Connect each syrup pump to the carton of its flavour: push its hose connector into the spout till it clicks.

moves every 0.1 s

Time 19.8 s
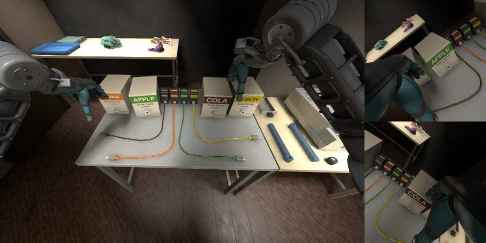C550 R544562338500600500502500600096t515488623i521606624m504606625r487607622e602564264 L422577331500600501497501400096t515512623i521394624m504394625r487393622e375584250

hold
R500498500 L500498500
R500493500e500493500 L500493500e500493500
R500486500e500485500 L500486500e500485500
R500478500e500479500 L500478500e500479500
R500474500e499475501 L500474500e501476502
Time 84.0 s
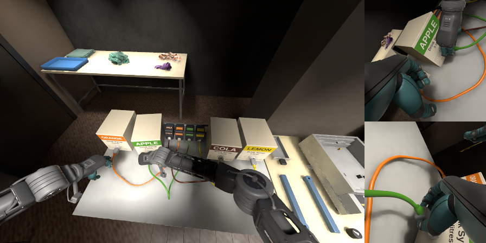C550 R450677324498589545400501493020t515531623i523566625m506567625r490543556e552609267 L408647297481598508455499411042t516482624i524425626m507425625r490460566e355572202

R499500510e494503498
R499500510e494505497
R499500507e496504497
hold
hold
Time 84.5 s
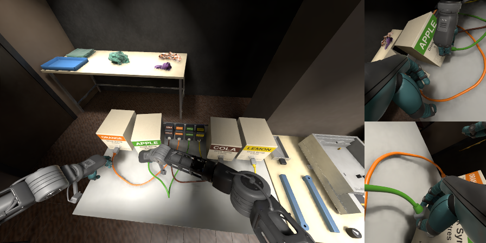C550 R450677326497590544400500493020t517531624i523566625m506566624r490543556e550610267 L408647297481598508455499411042t516482624i524425626m507425625r490460566e355572202

hold
hold
R501500507500501501500t503532485i498483494m500486494
R501500511500500502500t503534484i498482494m500485494
R503500514500498504500
R504500514500496505500i497482494
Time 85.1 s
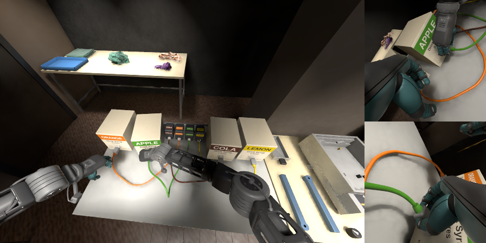C550 R450677328495590544400498492020t518531623i524566625m507566624r490543556e550610266 L408647297481598508455499411042t516482624i524425626m507425625r490460566e355572202

R506499517501496506500
R506499519501497506500
R506498518502499505500i497482494m498484493
R505498517502500502500
hold
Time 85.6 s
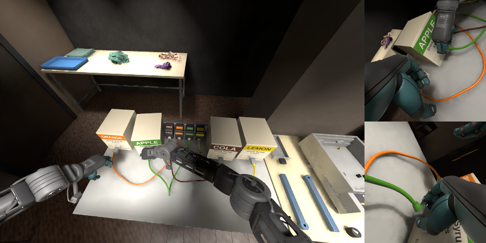C550 R450677330485589543402490486019t520533623i524568625m508567624r490543556e551613265 L408647297481598508455499411042t516482624i524425626m507425625r490460566e355572202

hold
hold
R502500508
R502500503
R501501499
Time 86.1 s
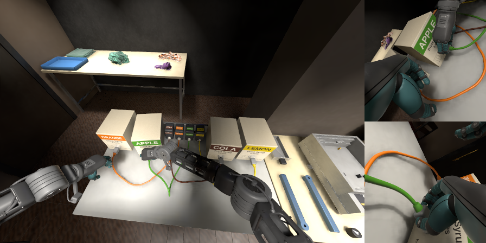C550 R450677329485589544401490486019t519533623i523567625m507567624r490543556e552613265 L408647297481598508455499411042t516482624i524425626m507425625r490460566e355572202

R500501496
R500501496
R500501496e502498502
hold
hold
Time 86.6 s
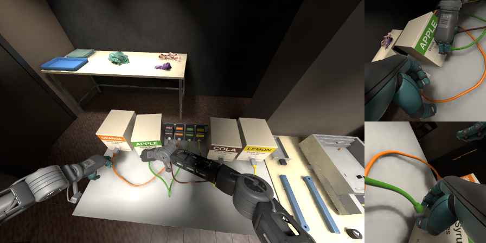C550 R450677329485588544401490487020t517532623i523567625m506567624r490543556e553613265 L408647297481598508455499411042t516482624i524425626m507425625r490460566e355572202

hold
Rt502517494i500490498m499491497
R499500497t501500500i500499500m500499500
R499499497t500498500i500502500m500502500
R500499497t500497500i499504500m501504500
R500498498t500490500i500509500m500509500r500499502
R500496499t499489500i501506500m500507500r500498506
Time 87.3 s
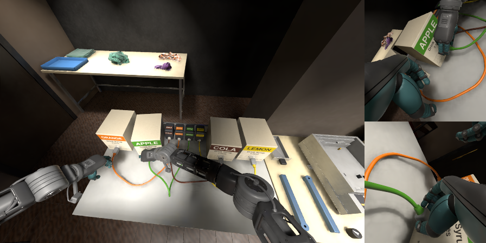C550 R450677328485589544401490487035t517524624i522574625m507574625r490542557e553613266 L408647297481598508455499411042t516482624i524425626m507425625r490460566e355572202

R500488498t499492501i501502500m500503500r500497507
R501480495t499497501r500499506
R501470492r500500504
R501464487r500500503
R501463477t499500500
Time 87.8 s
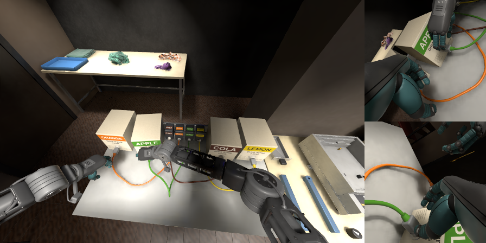C550 R450664324485589544401490487041t516518625i523575625m507575625r490540565e559608268 L408647297481598508455499411042t516482624i524425626m507425625r490460566e355572202

R502467467
R503474461e523492502
R503478462
R502483469
R501488477
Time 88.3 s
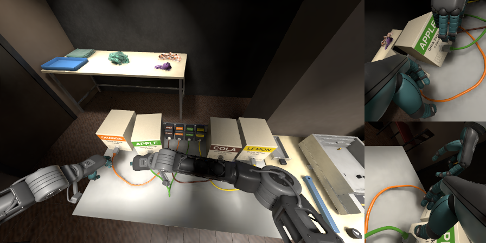C550 R452652306485588544401490487041t515519625i523574625m507575625r490540566e569605269 L408647297482598508455499411042t516482624i524425626m507425625r490460566e355572202

R501494488
hold
R500500500
hold
hold
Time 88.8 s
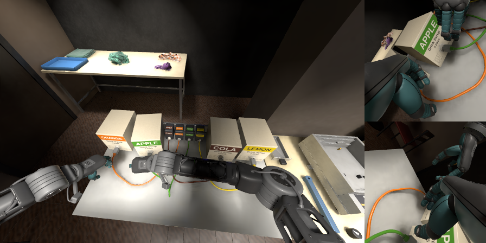C550 R452651304485589544401490487041t515519625i523574625m507575625r490540566e570605269 L408647297481598508455499411042t516482624i524425626m507425625r490460566e355572202

hold
hold
hold
hold
hold
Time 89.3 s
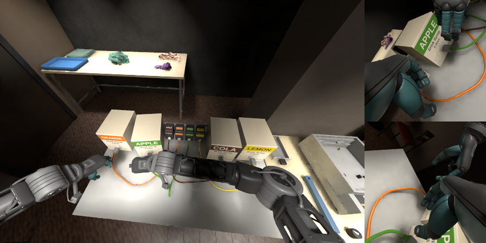C550 R452651304485589544401490487041t515519625i523574625m507575625r490540566e570605269 L408647297481598508455499411042t516482624i524425626m507425625r490460566e355572202

done
